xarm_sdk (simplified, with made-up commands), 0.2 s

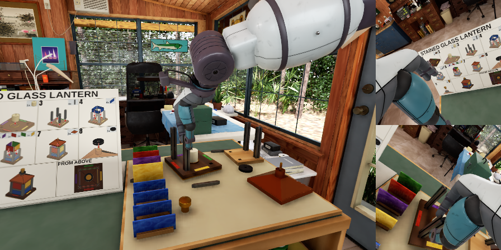R 762 -282 123, 3 -3 -100, 95 -31 4, 14, tips 21 34 153, 23 82 155, 8 55 89. L 740 171 347, 0 0 -100, -100 0 0, 119, tips 22 14 152, 30 -130 154, 6 -130 154. Base. Camera 319 20 311, 79 -55 -26, -57 -82 0
right.set_servo_cartesian([761.8, -281.7, 123.3, 177.6, 1.2, 72.1])
right.set_gripper_position(101)
right.move_thumb(21.4, 34.0, 153.2)
right.move_index(23.0, 82.3, 154.7)
right.move_middle(8.4, 54.8, 89.4)
left.set_servo_cartesian([740.0, 170.8, 347.4, 180.0, 0.0, -90.0])
left.set_gripper_position(850)
left.move_thumb(21.5, 13.6, 151.9)
left.move_index(29.9, -129.6, 153.6)
left.move_middle(5.8, -130.1, 154.5)
base.move(0.0, 0.0, 0.0)

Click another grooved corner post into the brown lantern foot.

right.set_servo_cartesian([761.4, -283.0, 150.3, 177.6, 1.2, 72.1])
right.set_gripper_position(102)
right.move_thumb(21.7, 34.1, 153.3)
right.move_index(22.9, 82.0, 154.7)
right.move_middle(8.4, 55.2, 91.4)
left.set_servo_cartesian([739.5, 171.0, 347.6, 180.0, 0.0, -90.0])
base.move(0.0, -0.1, 0.0)
